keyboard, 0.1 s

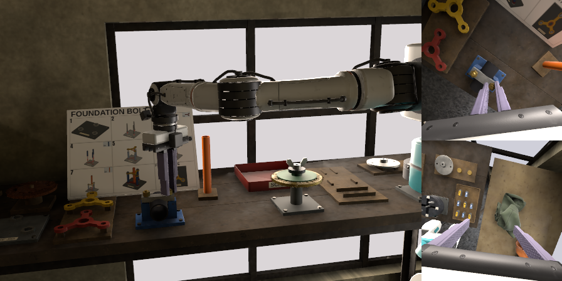R 997 148 1331, 0 100 0, 97 0 23, 128. L -125 382 1087, 0 100 0, 60 0 80, 18. Base. Camera 471, -1 22 97, 100 3 0

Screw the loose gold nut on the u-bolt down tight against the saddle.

L> z11
